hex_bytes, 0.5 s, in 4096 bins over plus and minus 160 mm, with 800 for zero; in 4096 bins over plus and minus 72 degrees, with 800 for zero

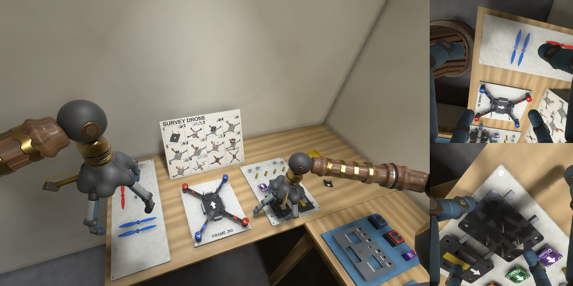R 343 825 500, 0 100 0, -32 0 95, 116, tips 0 -65 179, 122 0 174, 0 70 179, -122 0 174. L -240 532 318, 0 100 0, -97 0 23, 150, tips 0 85 179, 85 0 179, 0 -85 179, -85 0 179. Base. Camera 852, 4 68 74, 100 -6 0

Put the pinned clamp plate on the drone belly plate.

AB38CB5488008008007BA8008008008008008008008008008008008007FF7FA7FD8008008003B8800800800800800800800800800800800800800800800
